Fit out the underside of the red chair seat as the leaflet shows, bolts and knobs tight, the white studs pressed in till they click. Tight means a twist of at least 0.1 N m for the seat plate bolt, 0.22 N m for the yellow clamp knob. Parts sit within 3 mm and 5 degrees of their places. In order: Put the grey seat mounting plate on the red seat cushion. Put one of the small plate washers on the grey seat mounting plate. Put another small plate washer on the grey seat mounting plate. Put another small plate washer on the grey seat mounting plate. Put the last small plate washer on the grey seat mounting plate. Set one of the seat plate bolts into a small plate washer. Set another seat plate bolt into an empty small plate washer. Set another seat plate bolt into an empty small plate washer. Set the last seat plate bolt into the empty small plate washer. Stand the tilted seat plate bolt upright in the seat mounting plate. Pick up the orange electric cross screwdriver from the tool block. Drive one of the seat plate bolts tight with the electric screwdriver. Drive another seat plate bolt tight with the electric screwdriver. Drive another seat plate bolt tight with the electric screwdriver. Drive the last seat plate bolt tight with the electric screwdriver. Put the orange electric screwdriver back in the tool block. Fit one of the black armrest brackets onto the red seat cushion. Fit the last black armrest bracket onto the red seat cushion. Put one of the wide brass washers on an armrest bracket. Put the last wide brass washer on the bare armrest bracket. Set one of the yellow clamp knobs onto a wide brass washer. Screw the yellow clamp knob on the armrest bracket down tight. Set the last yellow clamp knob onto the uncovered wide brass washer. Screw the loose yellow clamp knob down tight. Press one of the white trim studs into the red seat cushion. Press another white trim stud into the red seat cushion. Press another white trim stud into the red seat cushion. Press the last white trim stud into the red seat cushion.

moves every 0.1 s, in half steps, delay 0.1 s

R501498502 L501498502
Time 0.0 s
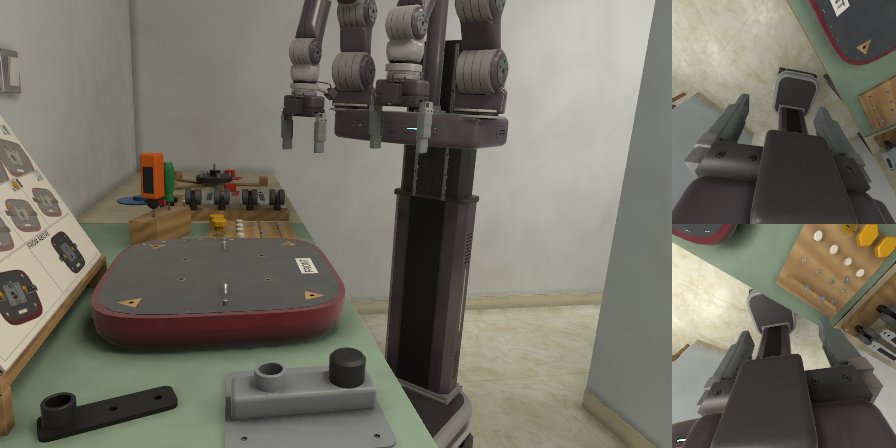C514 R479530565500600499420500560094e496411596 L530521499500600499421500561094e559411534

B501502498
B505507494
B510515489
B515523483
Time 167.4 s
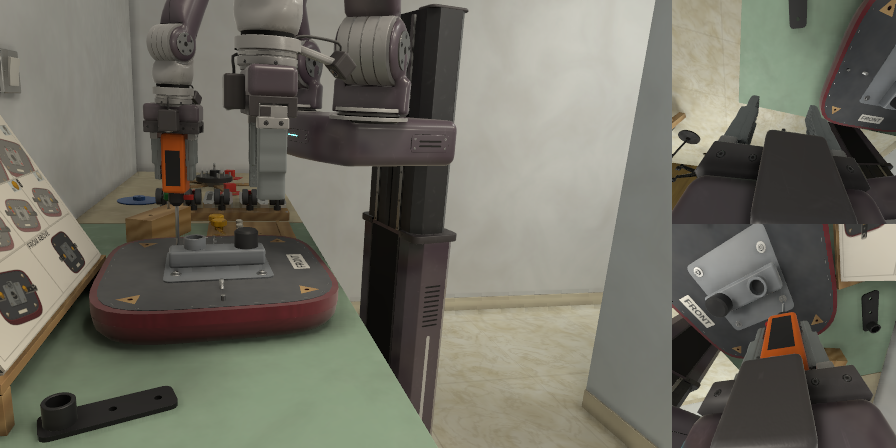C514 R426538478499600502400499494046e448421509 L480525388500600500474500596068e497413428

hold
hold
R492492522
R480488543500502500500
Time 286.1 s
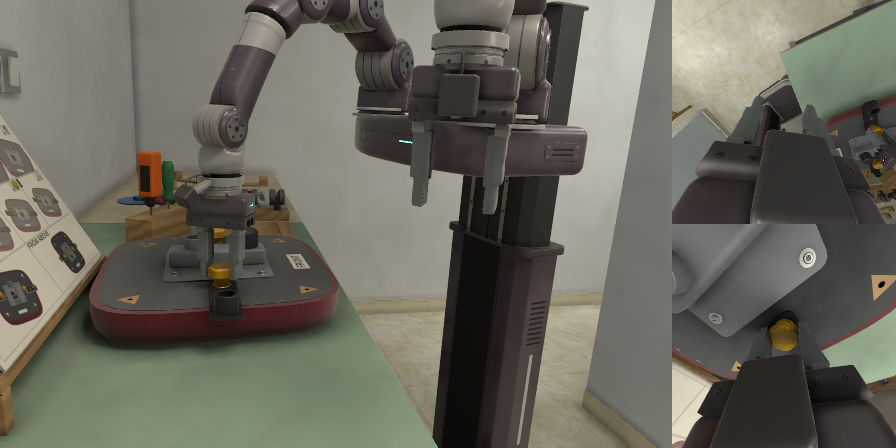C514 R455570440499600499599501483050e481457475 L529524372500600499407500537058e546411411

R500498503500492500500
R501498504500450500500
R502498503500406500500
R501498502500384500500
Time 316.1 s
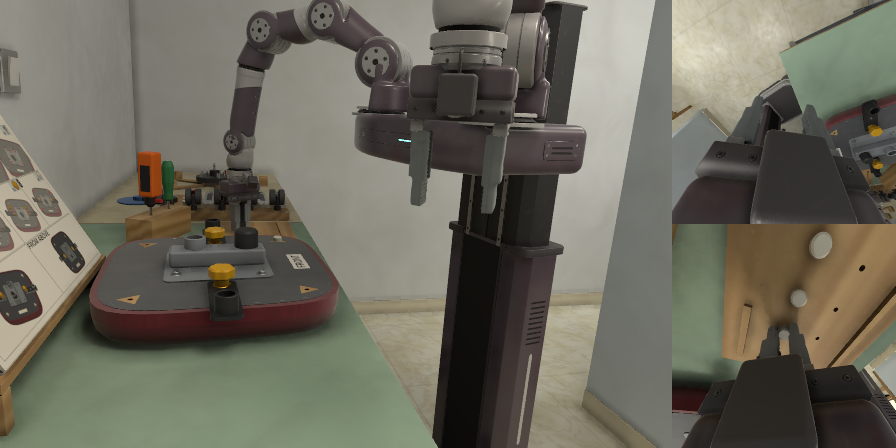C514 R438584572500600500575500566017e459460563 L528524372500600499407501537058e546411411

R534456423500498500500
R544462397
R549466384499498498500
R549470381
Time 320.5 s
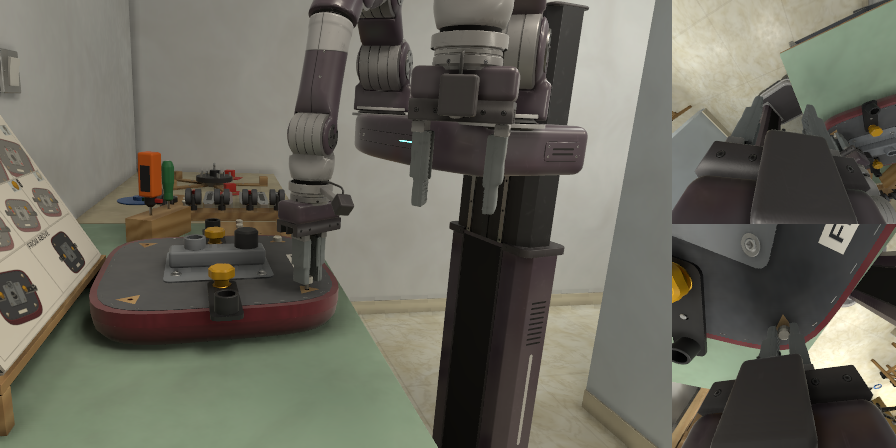C514 R490572443500600499570501572017e501451473 L528524372500600499407500537058e546411411

R500506503
R501506502
R501506502
R501504502
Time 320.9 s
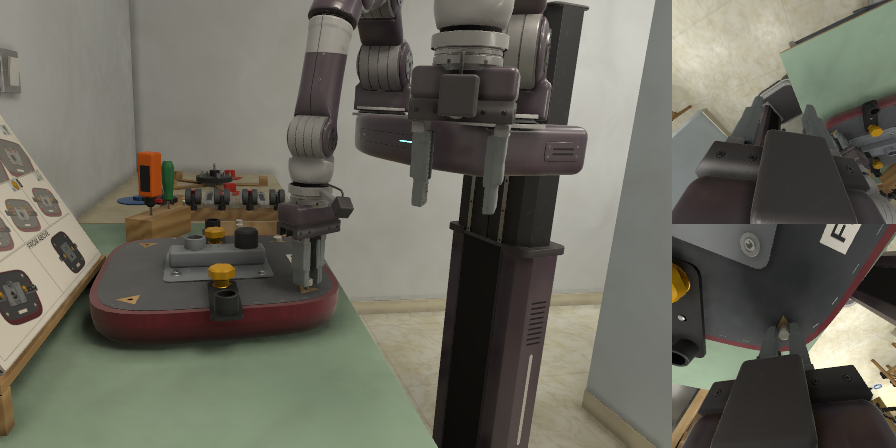C514 R490573443500600499570501572017e501452472 L528524372500600499407500537058e546411411

R501504502
R500504503
R500506503
R501506502
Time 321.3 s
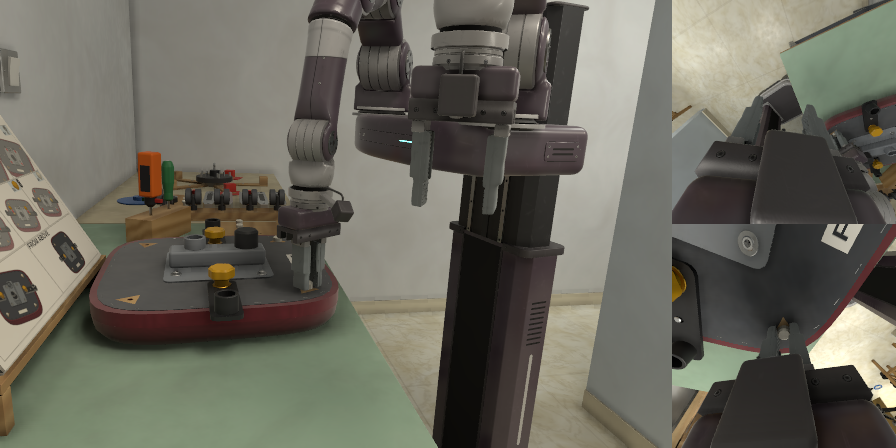C514 R490575443500600499570501572017e501454472 L529524372500600499407500537058e546411411

R500506503
hold
hold
R500512503
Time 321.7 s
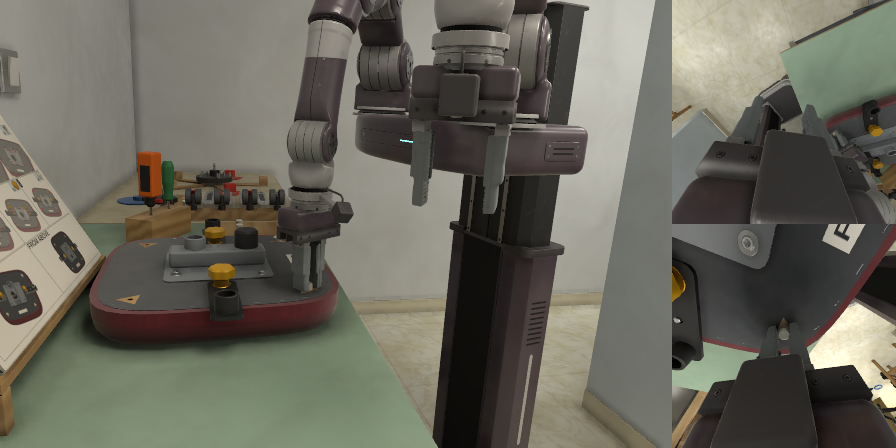C514 R490575442500600499570501572017e501454472 L529524372500600499407500537058e546411410

R500516503
R500520503
R500522503
hold
hold
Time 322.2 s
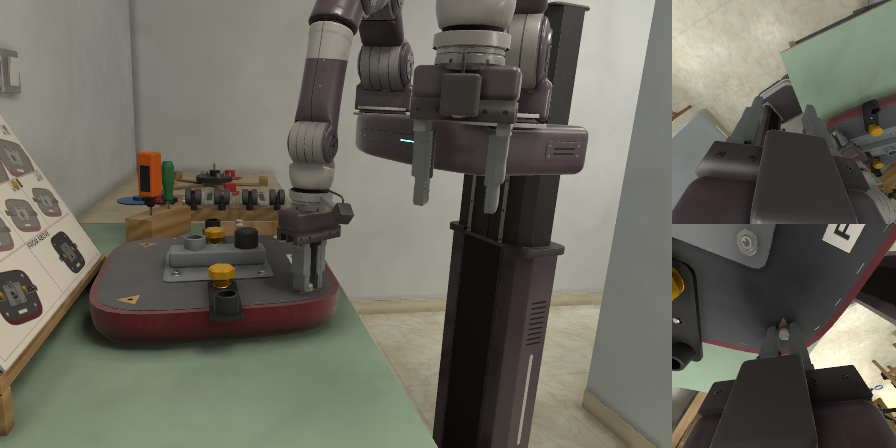C514 R490575442499600499570501571018e501454471 L529524372500600499407500537058e546411410

R500510503
R500502503
R500498503
R500496503
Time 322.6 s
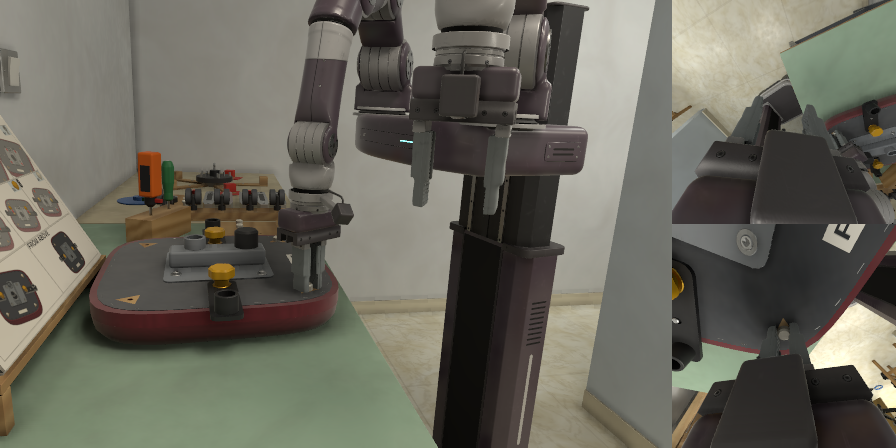C514 R490575442500600499570501571017e501454471 L529524372500600499407500537058e546411410

hold
hold
hold
R500498503
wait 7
R500498503500500500511
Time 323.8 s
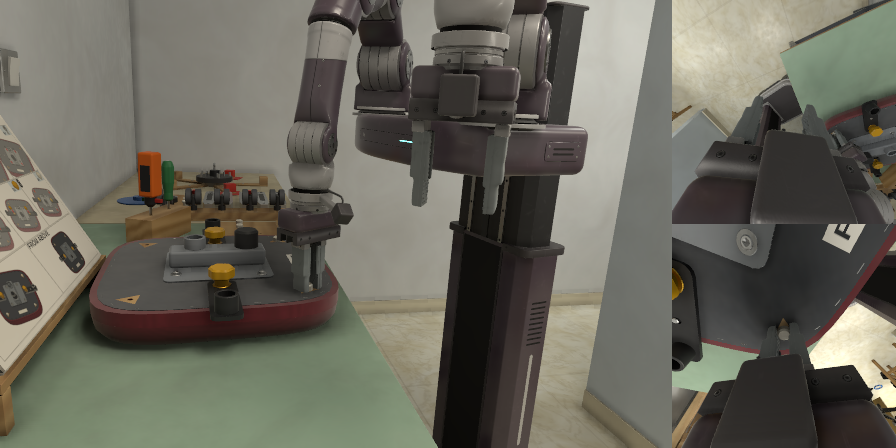C514 R490575442500600499570501571017e501454472 L529524372500600499407500537058e546411411

hold
hold
R501486507
R498468517
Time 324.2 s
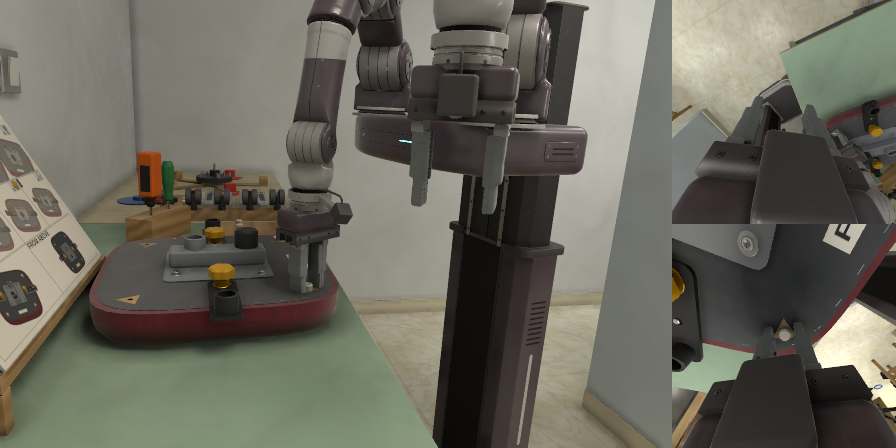C514 R490575443500600499570501571028e501454472 L528524372500600499407500537058e546411411

R486460544
R472464575500502500500
R463468599
R459468613
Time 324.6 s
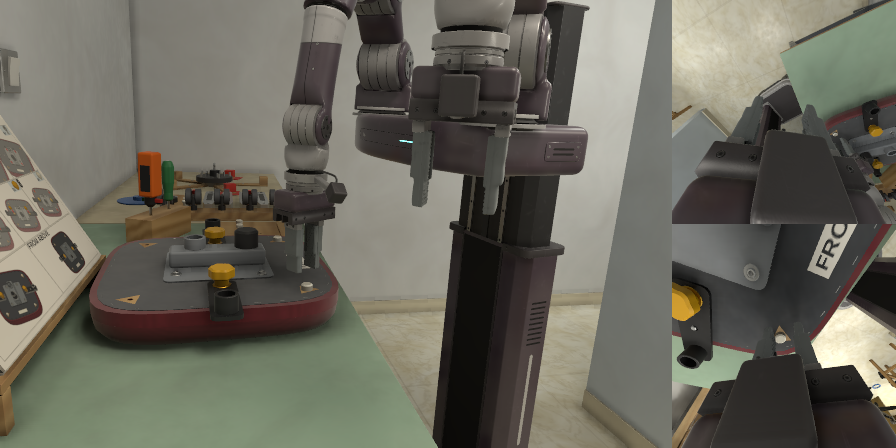C514 R485567454500600499571501571028e497443481 L529524372500600499407500537058e546411411

R458472619503502500500
R458480622
R455492621503502500500
R455504621
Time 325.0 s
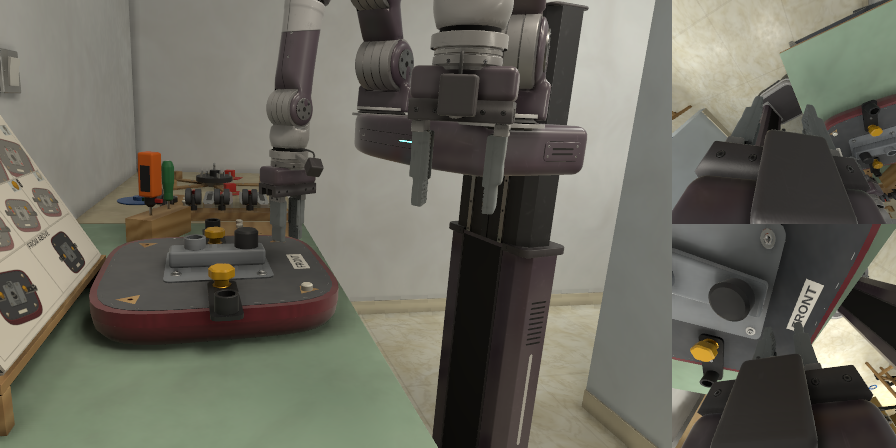C514 R477562476500600499571501570028e490437492 L528524372500600499407500537058e546411410

R456512623501502502500
R454514624e458512586 Le499500498
R456516623502502499500e470516595 Le499498498
R454514624502502499500e473520599
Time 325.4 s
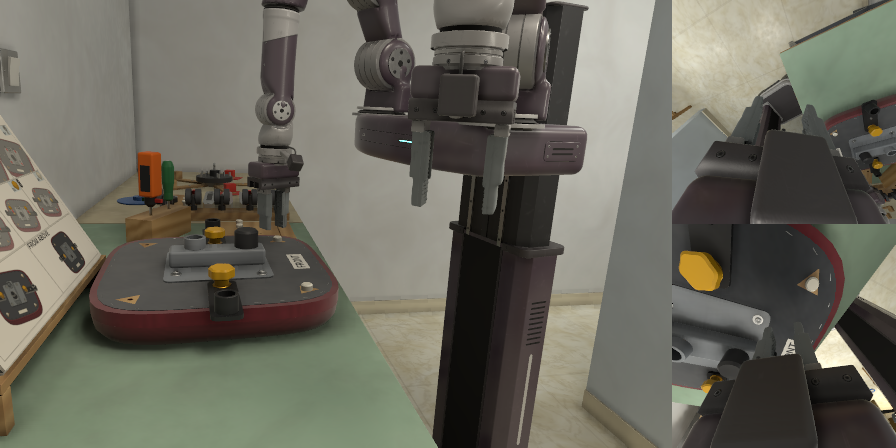C514 R466565505499600499572501569028e478439514 L528524372500600499407500537058e546411410

R454514624501502502500e475518595 Le500502503
R454516624
R456516623503502500500
R456514623503502500500
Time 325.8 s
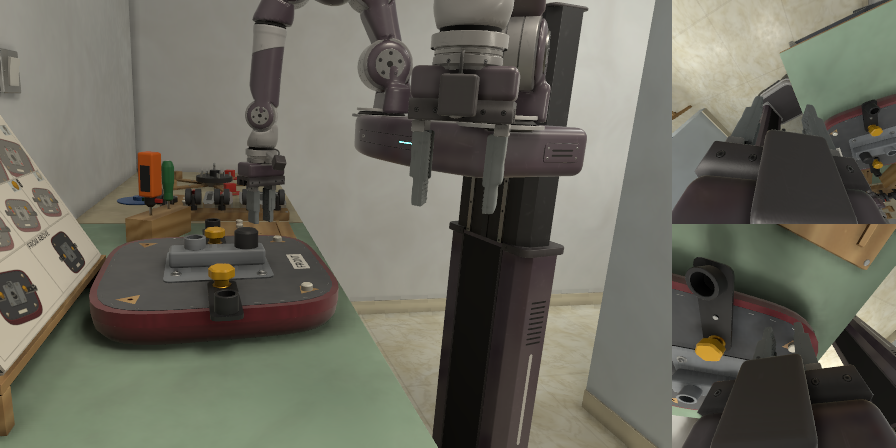C514 R456568531499600499573501568028e472443534 L528524372500600499407500537058e546411410

R454514627
R456514626503502500500
R456516623
R456516623503502500500
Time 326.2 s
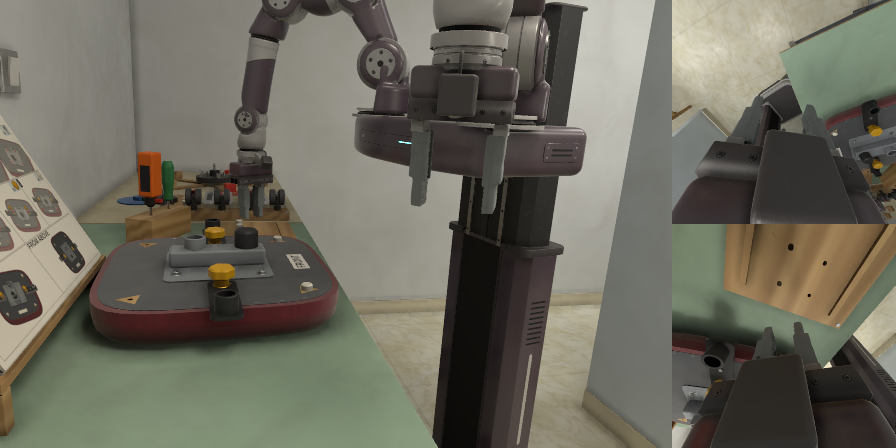C514 R448571553500600499574501567028e469447548 L528524372500600499407500537058e546411410

R458514616
R462512608503502500500
R471514583
R482516555
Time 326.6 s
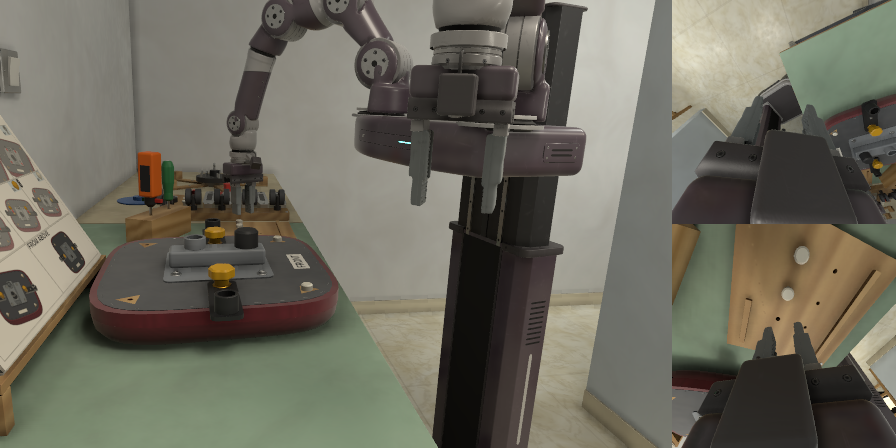C514 R438575580500600500575500566028e467456565 L528524372500600499407500537058e546411410

R491516527
R497514510501500502500
hold
R500502500
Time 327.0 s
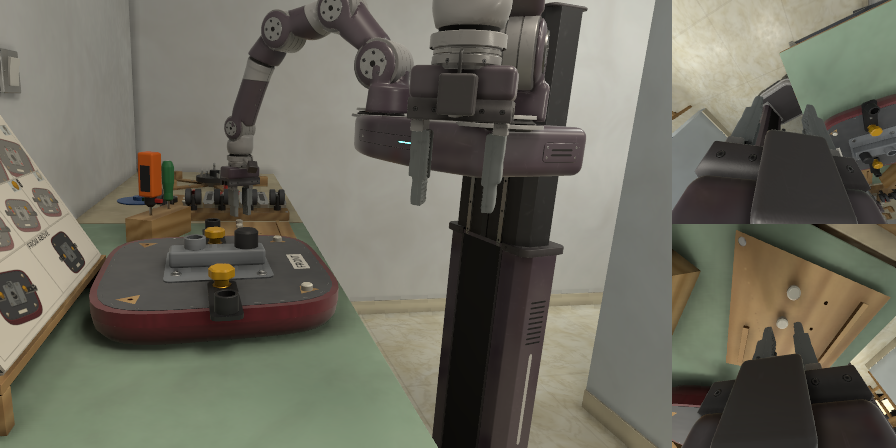C514 R436578585500600500575500566028e467460567 L528524372500600499407500537058e546411410

hold
hold
hold
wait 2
R503496498
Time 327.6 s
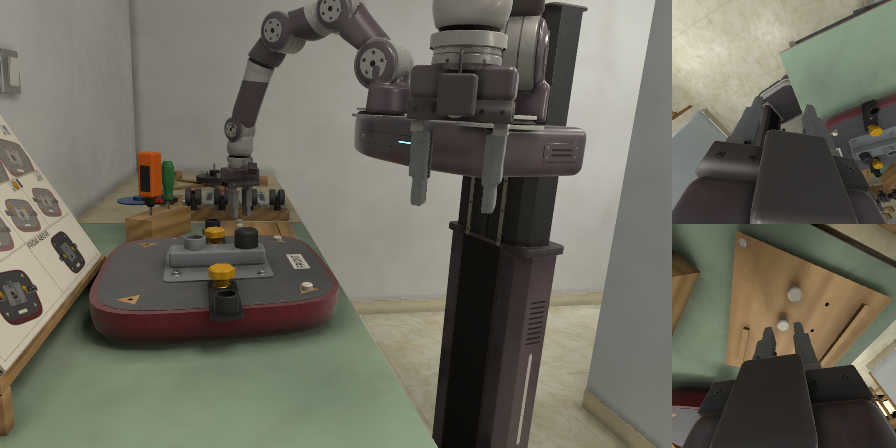C514 R436579585500600500575500566028e466460567 L528524372500600499407501537058e546411410

hold
hold
R502502499
R502516499
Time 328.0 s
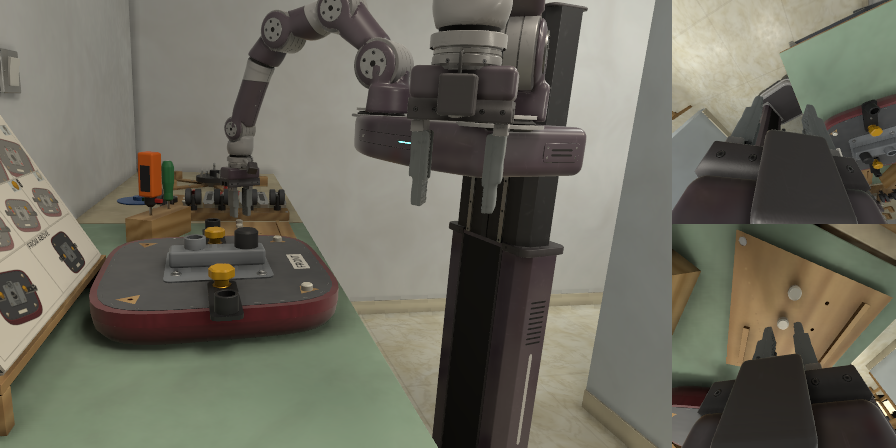C514 R436578585500600501575500566028e467460567 L528524372500600499407500537058e546411410

R502528499
R500532500
R499528498
R502516499
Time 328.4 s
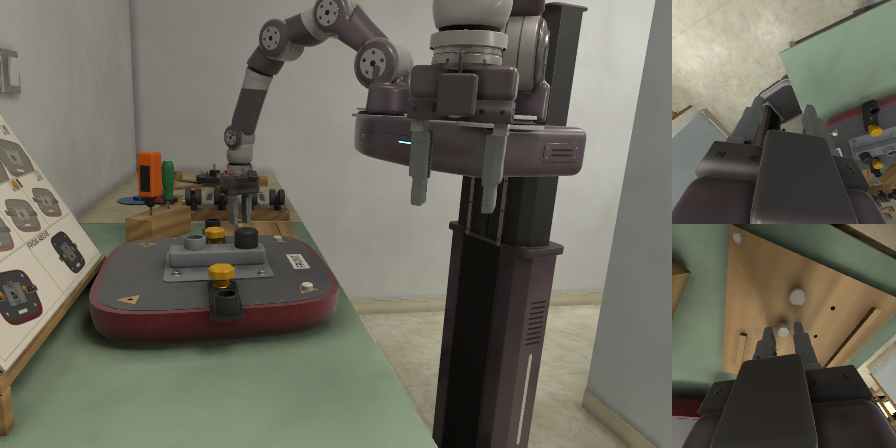C514 R436585585500600500575500566028e465466567 L528524372500600499407500537058e546411410

hold
hold
R502498499500500500472
hold
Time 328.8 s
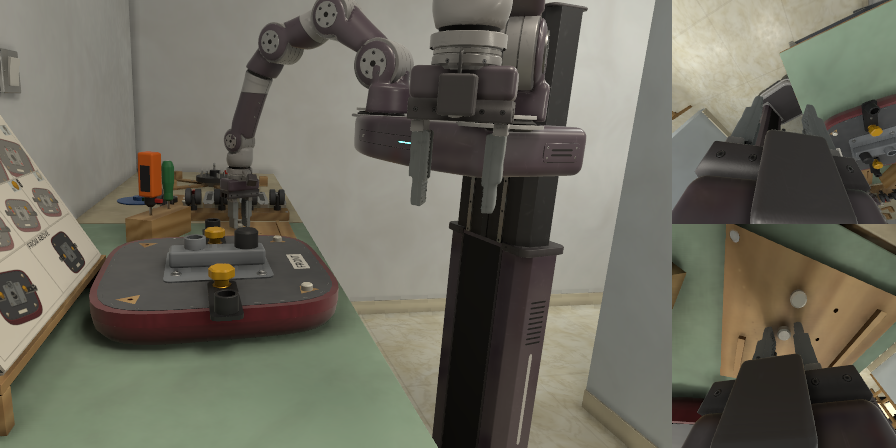C514 R436586585500600500575500566020e465466568 L528524372500600499407500537058e546411410

hold
hold
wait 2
R500478497
R499460488
